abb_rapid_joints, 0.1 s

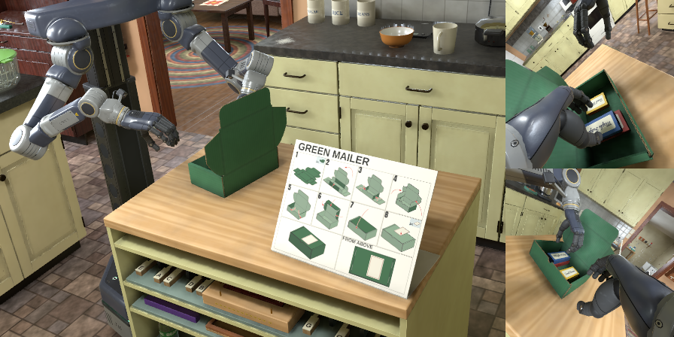R joints 84 44 -85 122 62 -55 -5, 455 -159 145, 29 31 -91, 78 47 41, 57, tips 15 11 124, 21 83 126, 4 83 125, -13 82 121, -27 84 110. L joints 14 56 -38 68 65 -90 -50, 554 38 109, 0 -1 -100, -15 99 -1, 52, tips 15 -12 125, 21 -80 126, 4 -79 126, -12 -80 122, -27 -81 110. Torso joints 602. Base. Camera 1872 -1030 885, -68 57 -46, 68 73 -9
T_ROB_R: MoveAbsJ [84.0,43.6,-84.6,121.9,61.6,-55.5,-5.2], vmax, fine, tool0;
T_ROB_R: g_MoveTo 56.8;
T_ROB_R: Set_thumb [14.9,11.1,124.5];
T_ROB_R: Set_index [20.9,82.8,125.6];
T_ROB_R: Set_middle [4.1,83.0,125.3];
T_ROB_R: Set_ring [-12.5,82.2,121.4];
T_ROB_R: Set_little [-27.1,84.3,109.6];
T_ROB_L: MoveAbsJ [13.6,56.2,-38.1,67.8,64.6,-90.3,-50.1], vmax, fine, tool0;
T_ROB_L: g_MoveTo 52.1;
T_ROB_L: Set_thumb [15.0,-12.4,124.8];
T_ROB_L: Set_index [21.0,-80.0,125.7];
T_ROB_L: Set_middle [3.7,-79.1,125.6];
T_ROB_L: Set_ring [-12.0,-80.4,122.0];
T_ROB_L: Set_little [-27.3,-81.2,109.5];
Set_torso [601.5];
Set_base [0.0,0.0,0.0];

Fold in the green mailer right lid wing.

T_ROB_R: MoveAbsJ [78.8,43.7,-78.1,111.5,71.8,-54.3,-4.1], vmax, fine, tool0;
T_ROB_R: g_MoveTo 50.8;
T_ROB_R: Set_thumb [15.0,17.5,124.0];
T_ROB_R: Set_index [20.9,79.5,125.1];
T_ROB_R: Set_middle [4.1,81.0,124.8];
T_ROB_R: Set_ring [-12.5,80.6,121.3];
T_ROB_R: Set_little [-27.2,83.2,109.5];
T_ROB_L: MoveAbsJ [15.0,51.2,-38.9,78.4,57.1,-87.1,-35.8], vmax, fine, tool0;
T_ROB_L: g_MoveTo 33.9;
T_ROB_L: Set_thumb [15.0,-23.5,124.8];
T_ROB_L: Set_index [21.0,-72.3,125.7];
T_ROB_L: Set_middle [3.7,-70.8,125.5];
T_ROB_L: Set_ring [-12.0,-71.8,121.9];
T_ROB_L: Set_little [-27.3,-73.6,109.4];
